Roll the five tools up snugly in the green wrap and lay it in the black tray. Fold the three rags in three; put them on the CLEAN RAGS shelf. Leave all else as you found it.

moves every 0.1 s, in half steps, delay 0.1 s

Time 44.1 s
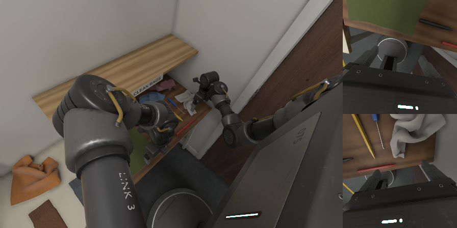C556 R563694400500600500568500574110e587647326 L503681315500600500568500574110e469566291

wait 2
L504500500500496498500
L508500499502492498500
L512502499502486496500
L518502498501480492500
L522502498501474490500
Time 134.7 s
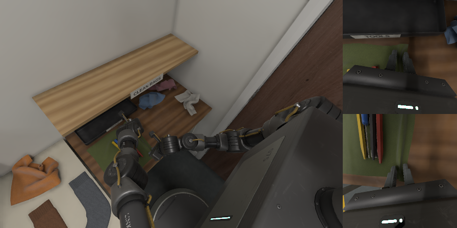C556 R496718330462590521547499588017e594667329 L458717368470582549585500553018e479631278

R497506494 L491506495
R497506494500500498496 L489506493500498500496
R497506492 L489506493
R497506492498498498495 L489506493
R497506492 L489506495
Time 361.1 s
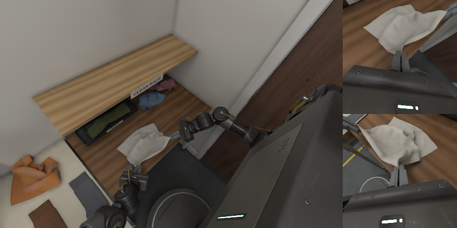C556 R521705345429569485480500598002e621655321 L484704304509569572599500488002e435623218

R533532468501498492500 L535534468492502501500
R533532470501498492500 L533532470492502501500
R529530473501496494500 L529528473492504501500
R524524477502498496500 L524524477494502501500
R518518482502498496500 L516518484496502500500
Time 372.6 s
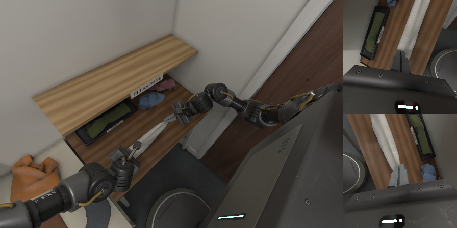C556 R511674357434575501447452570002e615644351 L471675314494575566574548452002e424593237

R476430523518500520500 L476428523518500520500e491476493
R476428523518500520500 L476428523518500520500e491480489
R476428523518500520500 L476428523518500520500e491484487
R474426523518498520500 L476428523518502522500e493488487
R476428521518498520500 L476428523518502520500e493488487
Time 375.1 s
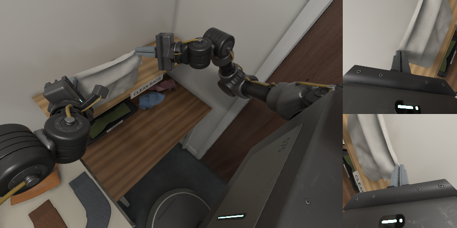C556 R475591373407526525484407534002e580620376 L437591332468526591535593486002e418544223

R431488509493500493500 L429486509493500493500
R431492509493500493500 L429492509493500493500e502484480
R429498509493500493500 L428498507493500491500
R431502509491500491500 L430502507491500491500
R438504506491500491500 L439504508491498491500
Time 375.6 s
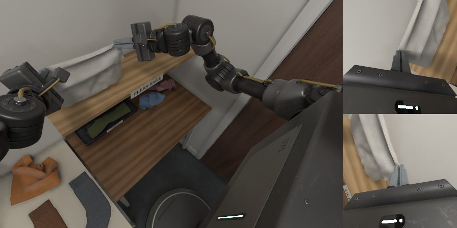C556 R456589376409534522477411540002e560611375 L417589335470535589542589479002e419539216

R448502505493500493500 L448502507493498493500
R462504504 L462502506495500494500
R476502504498500496500 L474500503
R490500503 L488500501
R498498500
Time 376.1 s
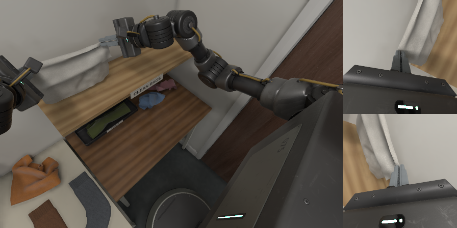C556 R447589377410539521473414543002e553607374 L408589336471539587545586476002e419539216

L500500500
hold
R500500500
hold
hold
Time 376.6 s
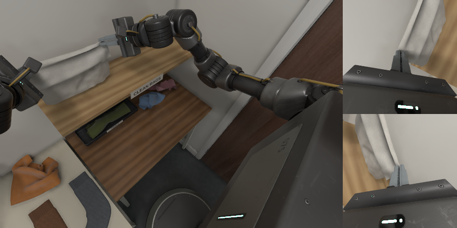C556 R447589377410539521473414543002e553606374 L408589336471539587545586476002e419539216

hold
hold
hold
hold
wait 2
R502504498498502500500 L502504496498500498500
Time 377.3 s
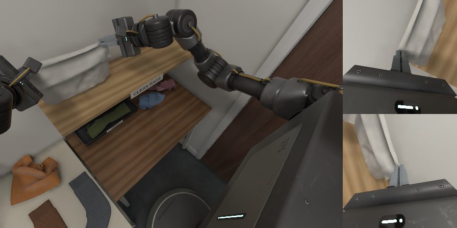C556 R447589377410539521473414543002e553606374 L408590336471539587545586476002e419539216

R506508495 L505508493
R509514493498500498500 L507514489498500496500e500498496
R509520493496500496500 L509520485498500496500e499498494
R506524497496500496500 L505522489498500496500e500502496
R502526500496500496500 L500524496496500496500e498510502
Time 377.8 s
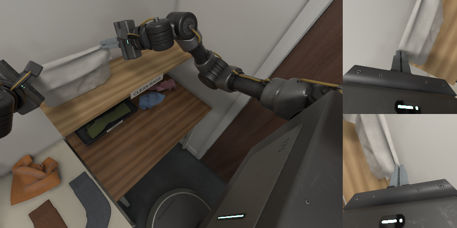C556 R448593376411541521472416546002e554609373 L409593334472541587547584475002e418539215

R497526506498500496500 L492524503e497514508
R491524509 L491524509498500496500e497512510
R487522513498502498500 L489524511
R487520513 L487520511498500498500
R485518514500500498500 L485518512
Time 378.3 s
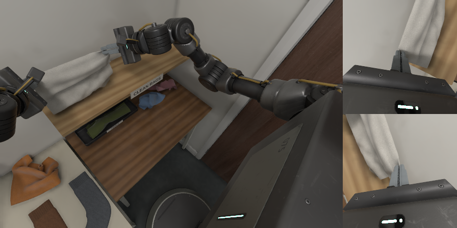C556 R447598378412543520470417547002e554610372 L408598335473544586549583473002e418542217

R485518512500500498500 L485516514
R485518514498500498500 L485518514500500498500
R485518514 L485518514498500498500
R487518513 L483516514
R487518513500500498500 L485518514498500498500
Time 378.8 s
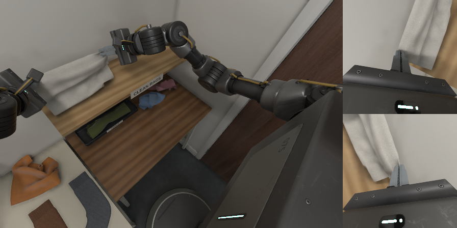C556 R443603381413545519469418548002e554611371 L404603338474545585550582472002e418546221

R487518513498500498500 L487518513
R485516514 L485518512
R485518514498500498500 L485518512498500498500
R485518514 L485518514
R486518516 L485518514
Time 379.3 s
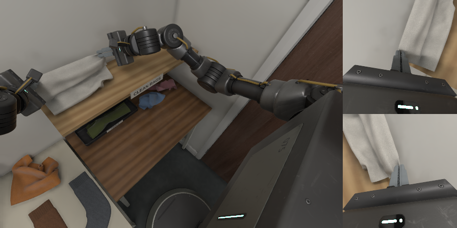C556 R439608385413546519468419550002e553611371 L400608342475547585551581471002e418550226

R486518516500502498500 L485518514498498498500e504508520
R485516514498500498500 L485518514e504508522
R487516511498500498500 L485516514498500498500e504508520
R487514511498500498500 L487516511e504508516
R489514509 L489514509500500498500
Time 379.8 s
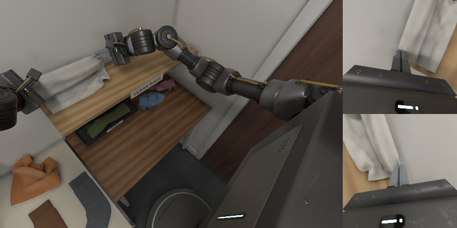C556 R435613388414548518467420551002e551610370 L396613346475549584553579470002e419552231

R493508507 L493510507
R496506504 L494506505
R498502502
hold
hold
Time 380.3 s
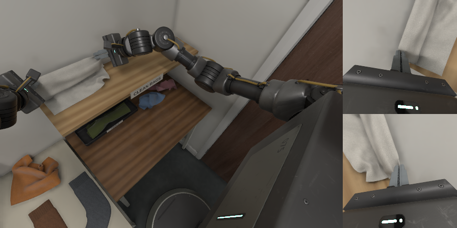C556 R433614390414548518466421551002e550610370 L394615347476549584553579470002e419554232

R504494498 L504492496
R507486493 L507486491500500502500
R513476489502500502500 L513476489
R519470486504500504500 L517470486502500504500
R520468484 L518466484504500504500
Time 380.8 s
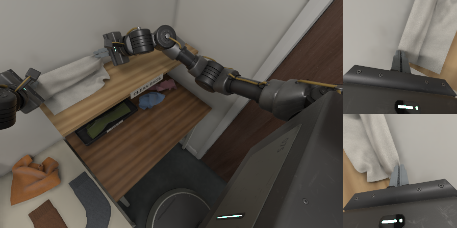C556 R435611388414547519467420550002e550610370 L396611346475548584552580470002e419552231

R518468484502500504500 L518468484
R516468484502500504500 L516468484502500504500
R516468484504500504500 L516466484502500504500
R517466486 L516468484502500504500
R518466484502500504500 L518466484504500504500
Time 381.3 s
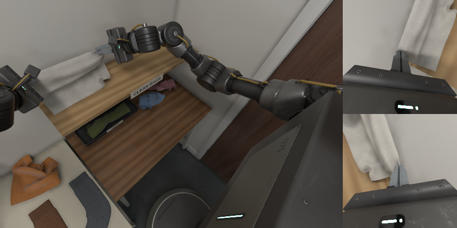C556 R439603384412544520470417548002e553610371 L400603342473545585550582472002e418547225

R520468482502500504500 L518468482504500504500e500480478
R520472482504500504500 L520470480504500504500e502476478
R522474480504500504500 L522474480502500504500e502480478
R524476479504500504500 L524478479502500504500e500488476
R524476477504500504500e504506498 L524476479504500504500e500490476
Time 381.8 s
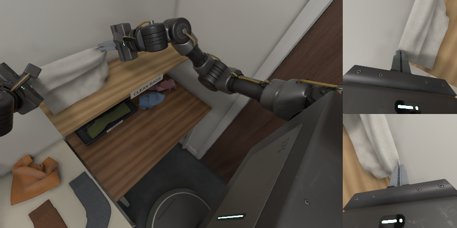C556 R445595379411540521473415545002e554610373 L406595337472541587547585475002e418542218

R524478477504500504500 L524478477505500506500
R524480475502500504500 L526480477505500506500
R524482477502500504500 L526480477
R526488475504500504500 L528488477502500504500
R528496475504500504500 L528496475502500504500
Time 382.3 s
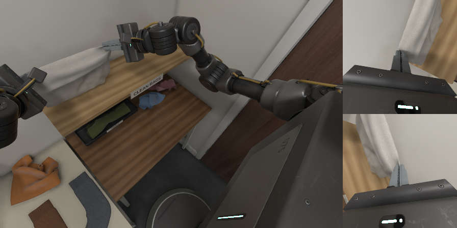C556 R451591373410536523476413542002e556611372 L412590331470537588544587478002e418540212

R526500477502500504500 L526500477504500504500
R522502482502500504500 L522502480
R517502486 L516502484502500502500e499502488
R511502489 L511502491e502496496
hold
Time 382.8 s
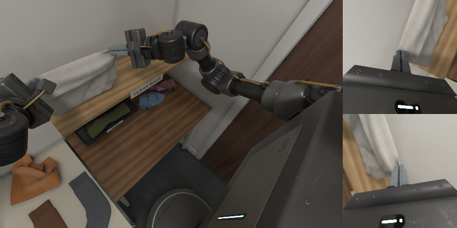C556 R456591369409533524478411541002e558614372 L417591326470534589542589480002e417541208

hold
hold
hold
hold
hold
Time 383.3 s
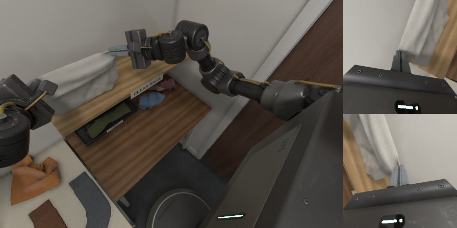C556 R456591368409534524478411541002e558613372 L417591326470534589542589480002e418541208

hold
hold
hold
hold
hold
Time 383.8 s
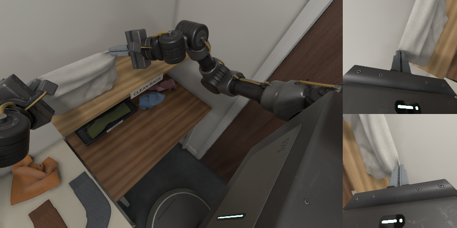C556 R456591368409534524478411541002e558614372 L417591326470534589542589480002e418541208

hold
R498502504 L496502502
R493506509 L493506507
R487512513498500498500 L487512511498500498500
R482516516498500496500 L482516516496500496500
R480518518495500494500 L480518518495500494500
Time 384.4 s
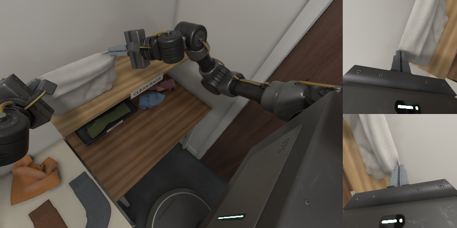C556 R455592370409534523477412541002e558614372 L416592327470535589542588480002e417542209

R480518518 L480518518495500494500
R482516518496500496500 L480516518496500496500
R482516518496500496500 L482516518496500496500
R482514520498500496500 L480516518
R480514520498500496500 L480514518498500496500
